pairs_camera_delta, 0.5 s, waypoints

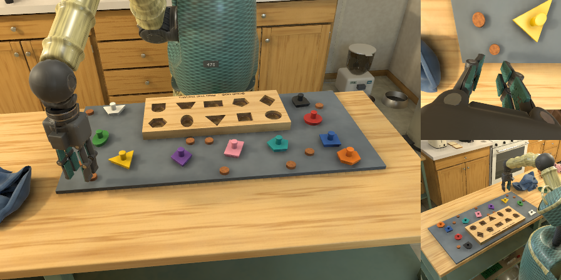R -308 67 873, 3 80 60, 98 10 -18, 36. Base. Camera 645, -2 -80 -60

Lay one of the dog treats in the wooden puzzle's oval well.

position x=+4 y=+17 z=+32 rotation rx=+0.3 ry=-0.3 rz=+0.4 | base forward=+0 left=+0 turn_left=+0.1
